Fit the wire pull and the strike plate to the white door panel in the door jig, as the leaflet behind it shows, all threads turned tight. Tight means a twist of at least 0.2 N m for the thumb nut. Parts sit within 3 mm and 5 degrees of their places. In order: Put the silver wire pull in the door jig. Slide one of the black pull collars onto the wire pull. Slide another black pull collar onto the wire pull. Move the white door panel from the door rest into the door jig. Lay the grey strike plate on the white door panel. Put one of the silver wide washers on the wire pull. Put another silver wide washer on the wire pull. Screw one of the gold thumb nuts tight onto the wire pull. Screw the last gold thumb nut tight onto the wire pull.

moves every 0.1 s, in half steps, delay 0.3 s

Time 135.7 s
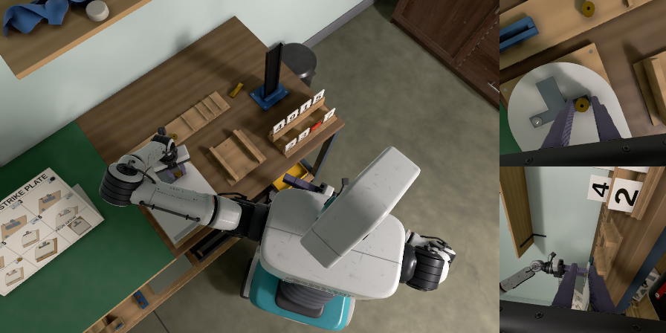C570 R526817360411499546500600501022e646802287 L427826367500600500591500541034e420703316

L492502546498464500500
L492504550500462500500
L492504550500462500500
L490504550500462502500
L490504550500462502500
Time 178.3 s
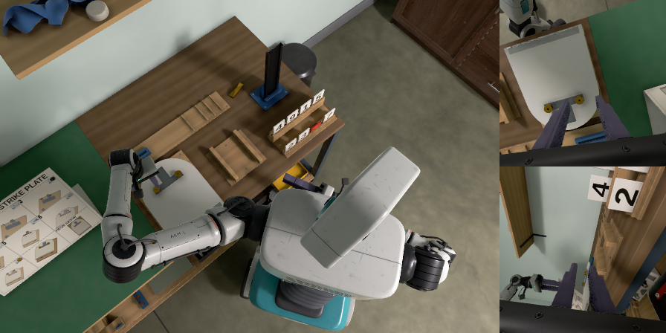C570 R526817360411499546500600501022e646802287 L409797343500600500414500448050e426705274

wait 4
L498500498
hold
L500500500
hold
hold
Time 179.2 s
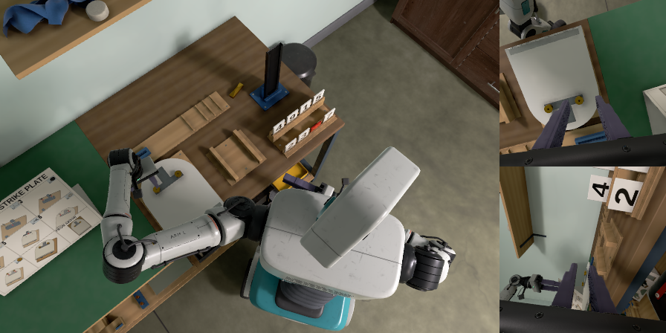C570 R526817360411499546500600501022e646802287 L409797343500600500414500448050e426705274

hold
hold
hold
hold
hold
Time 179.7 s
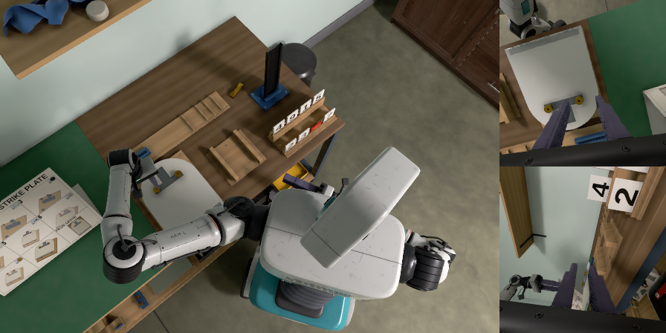C570 R526817360411499546500600501022e646802287 L409797343500600500414500448050e426705274

hold
hold
hold
hold
hold
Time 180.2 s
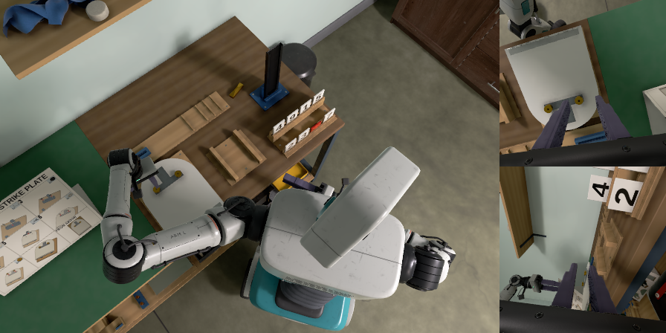C570 R526817360411499546500600501022e646802287 L409797343500600500414500448050e426705274

done
